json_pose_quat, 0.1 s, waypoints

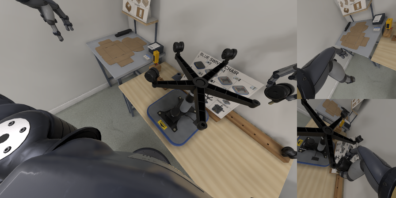R 479 -325 461, 0 0 -100, 76 65 0, 46, tips 15 14 124, 25 75 126, 7 75 126, -10 43 56, -22 42 51. L 429 528 532, 0 0 -100, -91 -42 0, 78, tips 15 0 124, 24 -93 126, 6 -93 125, -10 -40 66, -21 -39 59. Base. Head 21 57. Camera 116 25 729, 51 20 -84, 36 -93 0
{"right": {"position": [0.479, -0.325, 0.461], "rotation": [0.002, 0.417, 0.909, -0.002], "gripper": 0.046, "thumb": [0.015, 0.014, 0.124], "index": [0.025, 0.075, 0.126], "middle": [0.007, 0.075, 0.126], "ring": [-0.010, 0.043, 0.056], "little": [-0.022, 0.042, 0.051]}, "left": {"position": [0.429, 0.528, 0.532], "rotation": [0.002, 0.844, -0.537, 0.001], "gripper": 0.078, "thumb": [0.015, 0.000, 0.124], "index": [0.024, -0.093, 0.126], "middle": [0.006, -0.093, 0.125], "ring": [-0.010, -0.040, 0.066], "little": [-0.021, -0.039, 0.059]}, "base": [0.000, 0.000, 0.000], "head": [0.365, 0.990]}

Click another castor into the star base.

{"right": {"position": [0.472, -0.300, 0.458], "rotation": [0.000, 0.395, 0.919, 0.000], "gripper": 0.031, "thumb": [0.021, 0.062, 0.106], "index": [0.022, 0.049, 0.119], "middle": [0.005, 0.050, 0.116], "ring": [-0.010, 0.042, 0.056], "little": [-0.021, 0.041, 0.051]}, "left": {"position": [0.429, 0.528, 0.531], "rotation": [0.001, 0.845, -0.535, 0.001], "thumb": [0.015, 0.001, 0.124], "little": [-0.021, -0.039, 0.060]}, "base": [0.000, 0.000, -0.001], "head": [0.362, 0.989]}
